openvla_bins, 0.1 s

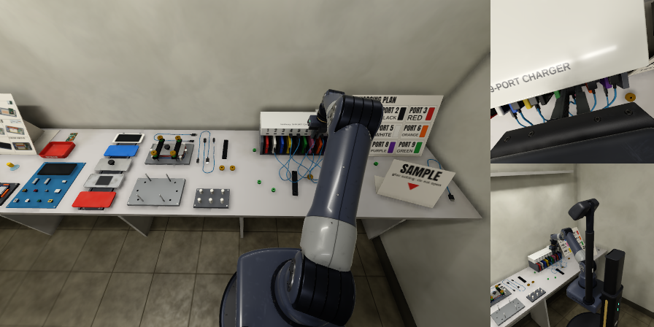R 339 -135 922, 0 49 87, 100 1 -1, 15. Base. Head 0 52. Camera 1541, 0 -62 -79

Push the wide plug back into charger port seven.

128 129 127 128 128 128 0 128 128 128 128 128
